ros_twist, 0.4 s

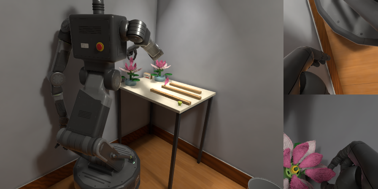R 506 32 990, 14 9 -99, -43 90 2, 15, tips 15 26 124, 15 66 125, 6 45 62, -10 43 56, -22 42 51. L -154 289 415, -67 10 -73, -74 -3 67, 96, tips 15 12 123, 21 -106 124, 4 -106 125, -13 -107 122, -28 -104 102. Base. Camera -910 -615 1256, 87 33 -36, 37 -93 3

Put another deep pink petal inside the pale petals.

right_twist: {linear: {x: 0.003, y: 0.009, z: -0.044}, angular: {x: 0.01, y: 0.01, z: 0.01}}
right_gripper: {position: 0.001}
right_thumb: {thumb_x: 0.000, thumb_y: 0.000, thumb_z: 0.000}
right_index: {index_x: 0.000, index_y: 0.000, index_z: 0.000}
right_middle: {middle_x: 0.000, middle_y: 0.000, middle_z: 0.000}
right_ring: {ring_x: 0.000, ring_y: 0.000, ring_z: 0.000}
right_little: {little_x: 0.000, little_y: 0.000, little_z: 0.000}
left_twist: {linear: {x: 0.000, y: 0.001, z: 0.000}, angular: {x: 0.00, y: 0.00, z: 0.00}}
left_gripper: {position: 0.096}
left_thumb: {thumb_x: 0.000, thumb_y: 0.000, thumb_z: 0.000}
left_index: {index_x: 0.000, index_y: 0.000, index_z: 0.000}
left_middle: {middle_x: 0.000, middle_y: 0.000, middle_z: 0.000}
left_ring: {ring_x: 0.000, ring_y: 0.000, ring_z: 0.000}
left_little: {little_x: 0.000, little_y: 0.000, little_z: 0.000}
cmd_vel: {linear: {x: 0.000, y: 0.000}, angular: {z: 0.000}}
